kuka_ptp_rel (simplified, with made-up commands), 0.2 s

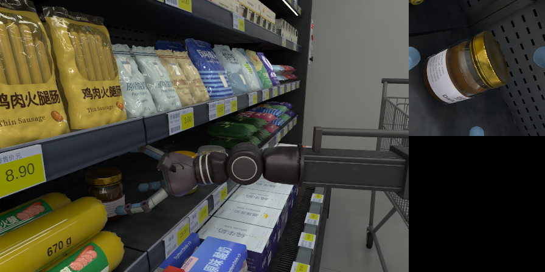R joints -59 148 150 0 -13 60, 549 841 84, 50 84 -23, 80 -34 49, 120, tips 0 -68 146, 59 34 147, -59 34 147. Torso joints 407. Camera -92 919 319, 91 -35 -21, -36 -93 1

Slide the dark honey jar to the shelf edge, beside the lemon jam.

PTP_REL {A1 0.01, A2 14.4, A3 14.5, A4 -0.03, A5 -0.46, A6 -0.07}
GRIP(120.5)
